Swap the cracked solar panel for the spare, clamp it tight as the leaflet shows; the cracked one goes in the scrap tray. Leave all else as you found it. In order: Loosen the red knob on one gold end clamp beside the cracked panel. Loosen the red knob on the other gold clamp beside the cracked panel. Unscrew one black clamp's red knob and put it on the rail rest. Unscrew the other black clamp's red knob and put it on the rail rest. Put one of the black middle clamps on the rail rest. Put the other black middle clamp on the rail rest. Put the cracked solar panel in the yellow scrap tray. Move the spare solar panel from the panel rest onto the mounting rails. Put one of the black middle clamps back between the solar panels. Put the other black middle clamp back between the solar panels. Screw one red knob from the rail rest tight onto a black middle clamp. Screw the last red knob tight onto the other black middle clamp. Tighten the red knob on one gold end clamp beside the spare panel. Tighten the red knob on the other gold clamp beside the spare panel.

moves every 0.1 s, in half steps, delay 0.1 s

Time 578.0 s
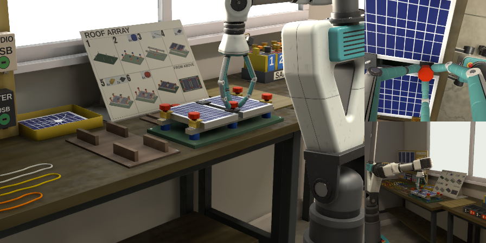C516 R536610674500600500516500401024t500483698i516510698m484510699e621532700

R501500496500648500500i467486486m533481484
R501500496500648500500
R501500496500644500500t500517494i475489490m526485489
R501500496500626500500t500506498i491496497m509495497e504492499
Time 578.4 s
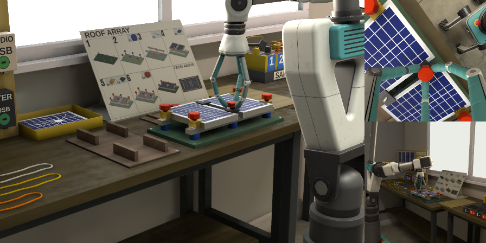C516 R537610674500600500447500415024t500483698i516510698m484510699e621530699

R499500496500600500500t500499500i501500500m499500500
R498500498500564500500t500499500i501501500m499500500
Rt500498500i501501500m498500500
Rt500498500i501502500m498501500
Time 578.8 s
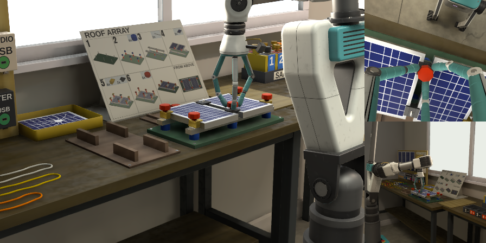C516 R536610674500600500411500455029t500480699i519511699m482511699e621528699

R500498498t500497500i501502500m497501500
Rt500498500i501502500
hold
R501498496500488500500t500499500i501500500
